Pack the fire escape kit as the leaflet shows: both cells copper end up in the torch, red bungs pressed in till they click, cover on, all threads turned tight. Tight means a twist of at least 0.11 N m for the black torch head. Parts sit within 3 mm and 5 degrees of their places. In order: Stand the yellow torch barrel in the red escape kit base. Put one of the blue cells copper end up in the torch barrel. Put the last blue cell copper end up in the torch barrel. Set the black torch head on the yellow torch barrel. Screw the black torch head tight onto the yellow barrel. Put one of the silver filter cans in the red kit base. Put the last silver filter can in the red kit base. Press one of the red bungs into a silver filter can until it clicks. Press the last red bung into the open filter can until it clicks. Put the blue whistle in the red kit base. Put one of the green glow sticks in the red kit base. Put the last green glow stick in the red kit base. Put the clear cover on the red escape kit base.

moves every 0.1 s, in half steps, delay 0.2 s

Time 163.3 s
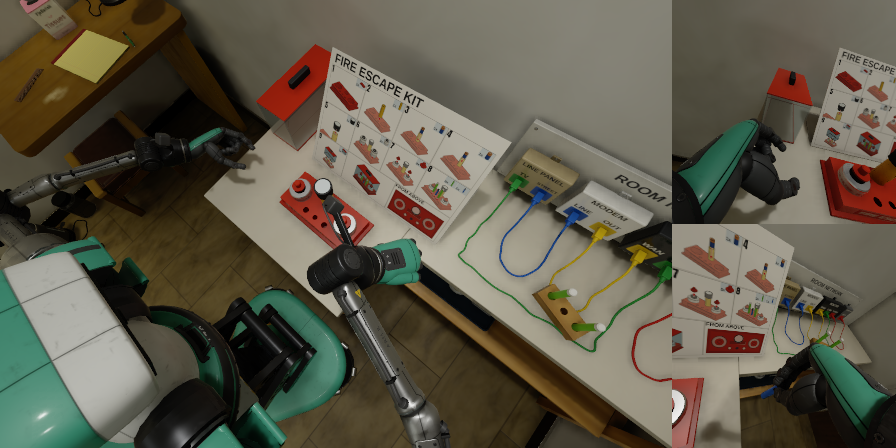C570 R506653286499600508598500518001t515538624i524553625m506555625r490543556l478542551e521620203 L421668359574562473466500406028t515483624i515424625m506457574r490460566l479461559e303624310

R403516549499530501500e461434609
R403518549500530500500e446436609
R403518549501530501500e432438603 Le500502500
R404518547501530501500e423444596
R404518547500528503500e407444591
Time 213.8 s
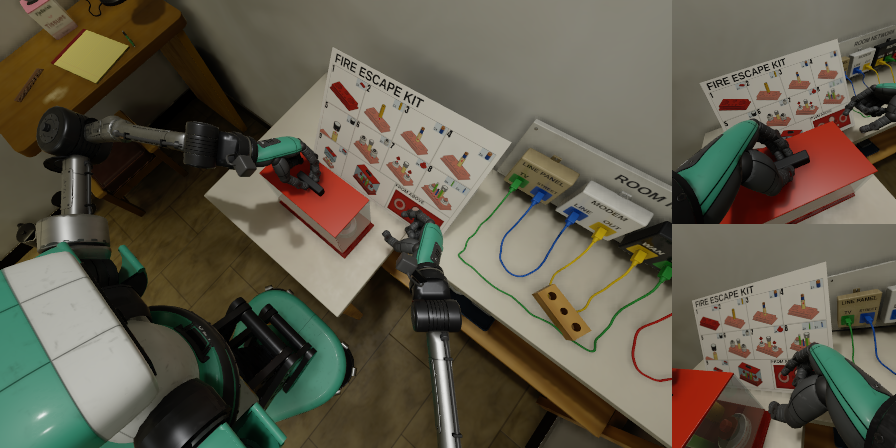C570 R514656303444561556571500571027t515518624i515576626m506544574r490540566l479539559e517626174 L470644324530591472431500427011t515465623i523440625m506439624r490457556l478458551e356613343

L500524500t502483493i499509497m500508496
L500514500t501494498i500503499m500503499
Lt500501500i500499500m500499500
Lt500501500i500499500m500499500
Lt500502500i500498500m500498500
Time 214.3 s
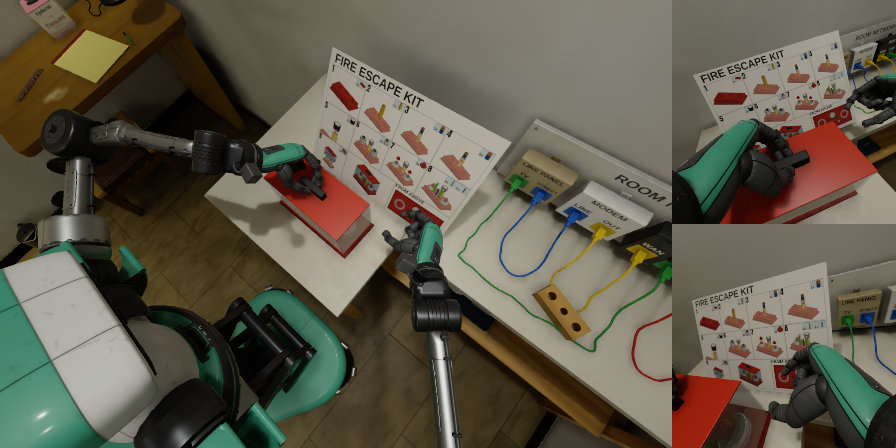C570 R514656303444561556571500571027t515518624i515576626m506544574r490540566l479539559e517626174 L470649324530591472431500427013t515466623i523439625m506438625r490457556l478458551e356615343

Lt500502500i500498500m500498500
Lt500504500i500496500m500496500
Lt500504500i500497500r500501502l500501501
Lt500504501r500500504l501503503
Lt500503501i500498500m500498500r500501504l500501504
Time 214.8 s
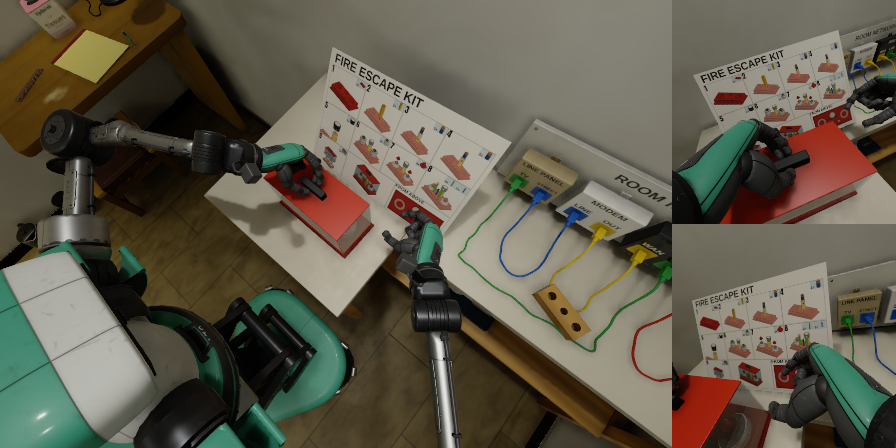C570 R514656303444561556571500571027t515518624i515576626m506544574r490540566l479539559e517626174 L470649324530591472431500427022t515471623i523434625m506434625r490457556l478458551e356615343

Lr500502506l500501503
Ll500499504
Lr500501504l501501504
Ll501501504
Lr500500502
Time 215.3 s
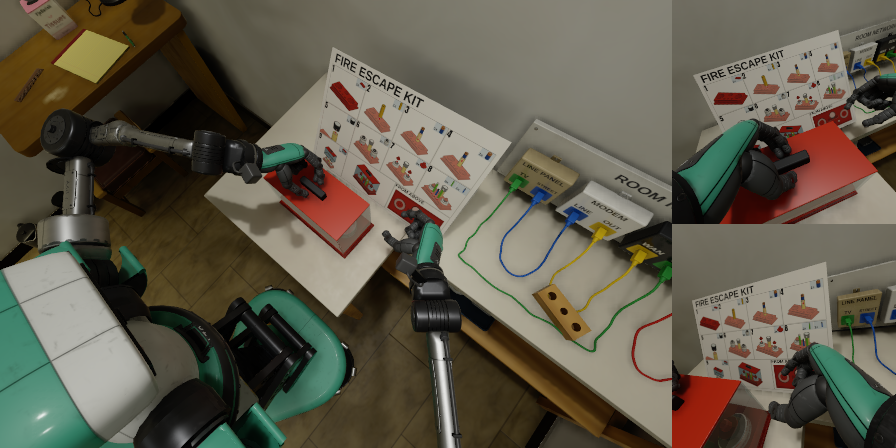C570 R514656303444561556571500571027t515518624i515576626m506544574r490540566l479539559e517626174 L470649324530591472431500427027t515474624i523432625m506432625r490460564l478460557e356615343

R503496497t500498500i499502500 L500496500t500504500i500497500m500497500
R512484486t500497500i499503500 L493478507t500509500i500491500m500491500
R516472471i500503500 L481456509t500511500i500489500m500489500e479484495
R503462451 L462442501e466478491
R482456434 L441440484
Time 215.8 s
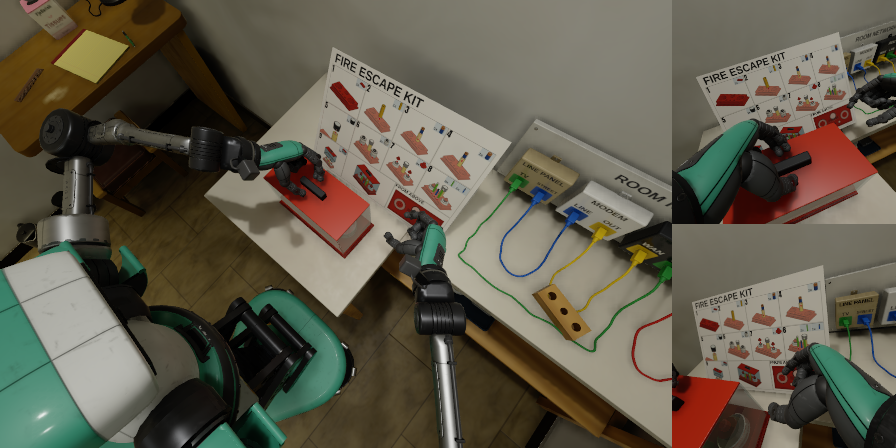C570 R516653300444561556571500571031t515515624i515579626m506544574r490540566l479539559e516625171 L468644326530591472431500427042t515481624i524424625m506424625r490460566l479461559e354613343

R465454428 L426446471
R456462431 L420456463
R460468441 L430466464
R470474457 L447474473
R484486477 L471486484
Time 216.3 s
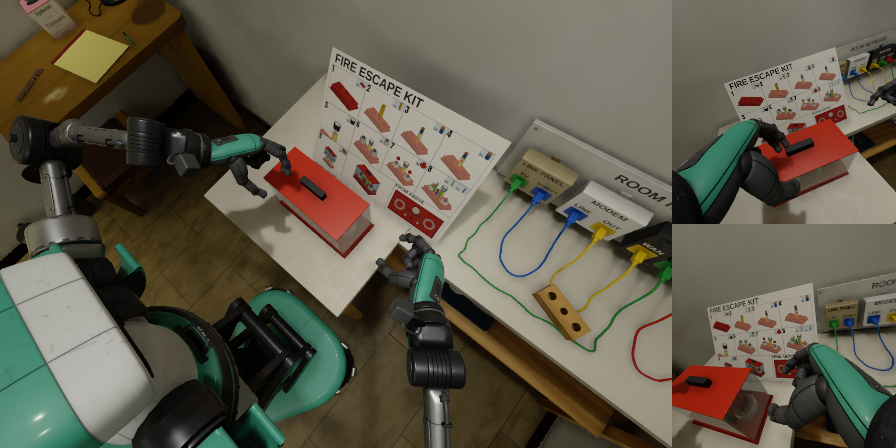C570 R508643283445562556571500570032t515515624i515579626m506544574r490540566l479539559e507625154 L451631319531591472432501427050t515485624i524421625m506421625r490460566l479461559e340612339

hold
L500500500
hold
hold
hold
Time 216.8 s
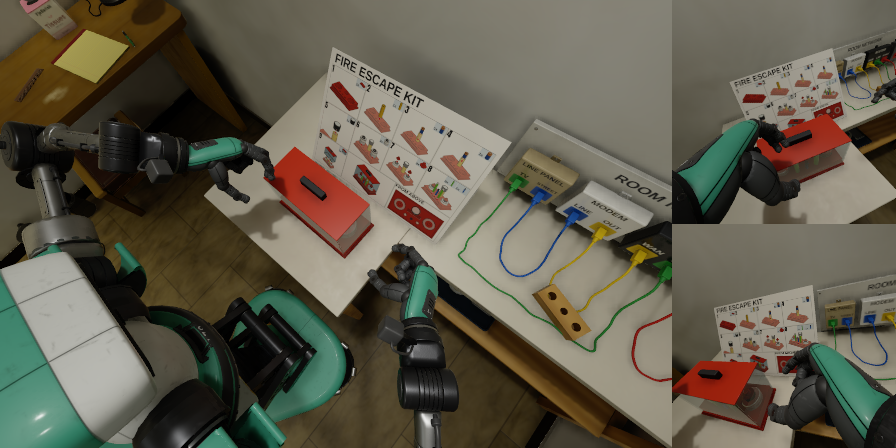C570 R506641280444562556571500571032t515515624i515579626m506544574r490540566l479539559e505625152 L447630317530591472432500427050t515485624i524421625m506420625r490460566l479461559e337612337

R499498499
R500498497
hold
R500498500
hold
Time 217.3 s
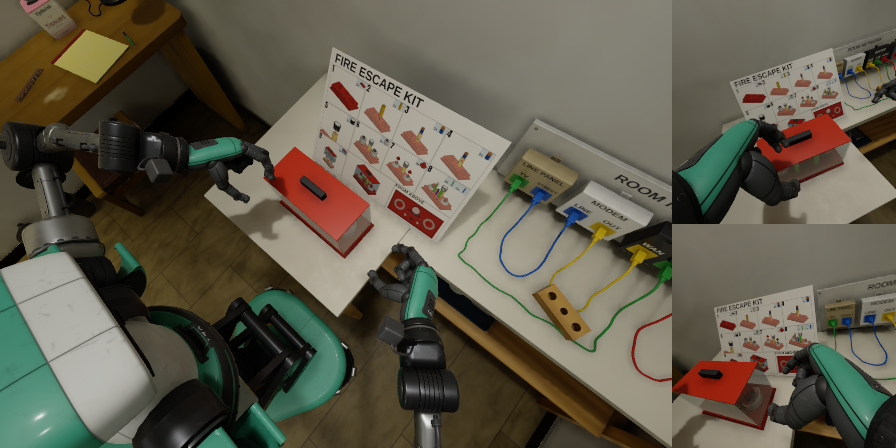C570 R506641280444562555570500571032t515515624i515579626m506544574r490540566l479539559e505625151 L447630317530591472432500427050t515485624i524421625m506420625r490460566l479461559e337612337

hold
hold
hold
hold
hold
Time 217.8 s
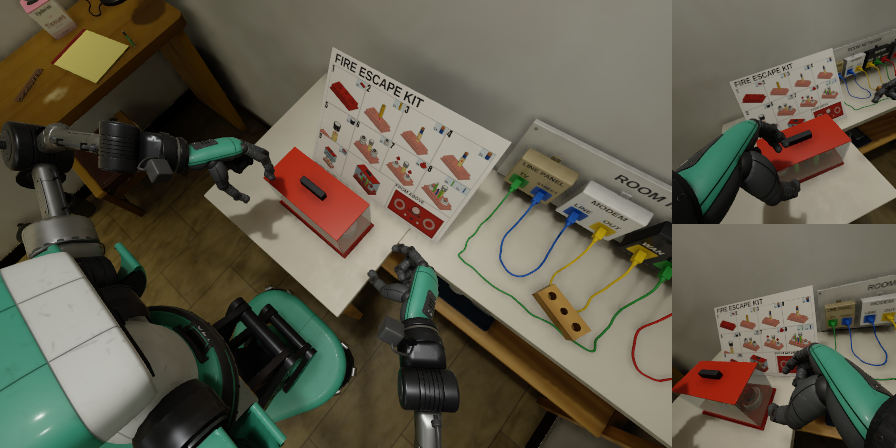C570 R506641280444562555571500571032t515515624i515579626m506544574r490540566l479539559e505625152 L447630317530591472432500427050t515485624i524421625m506420625r490460566l479461559e337612337

hold
hold
hold
hold
hold
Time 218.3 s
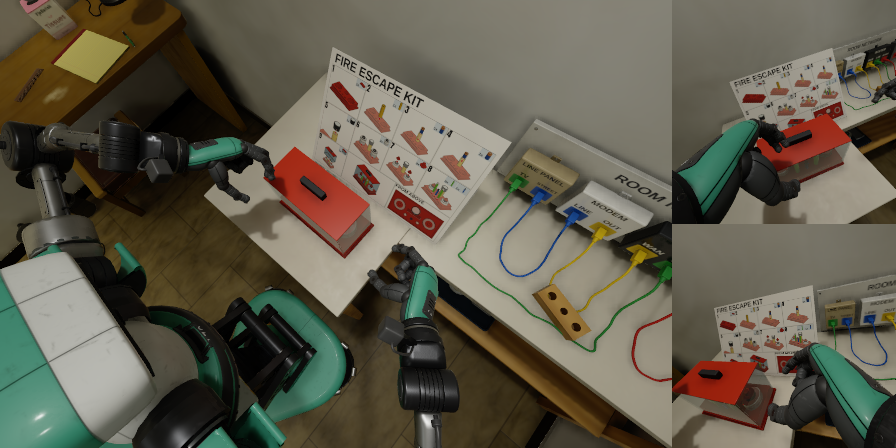C570 R506641280444562555570500571032t515515624i515579626m506544574r490540566l479539559e505625152 L447630317530591472432500427050t515485624i524421625m506420625r490460566l479461559e337612337

hold
hold
hold
hold
hold
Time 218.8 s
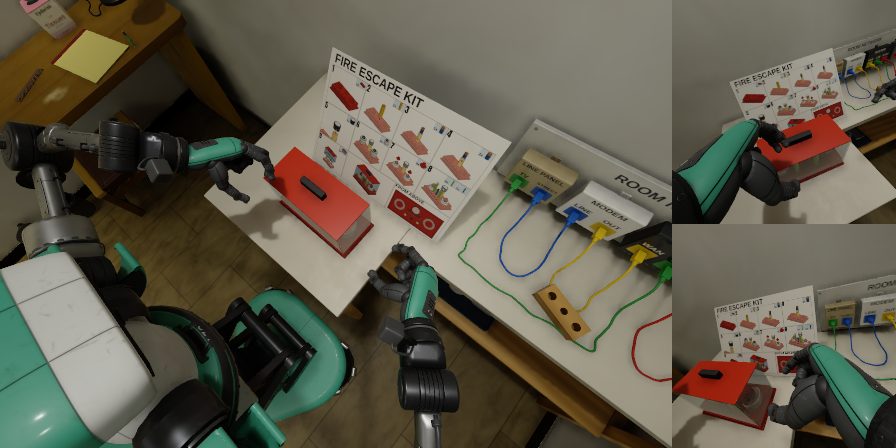C570 R506641280444562555570500571032t515515624i515579626m506544574r490540566l479539559e505625152 L447630317530591472432500427050t515485624i524421625m506420625r490460566l479461559e337612337

done
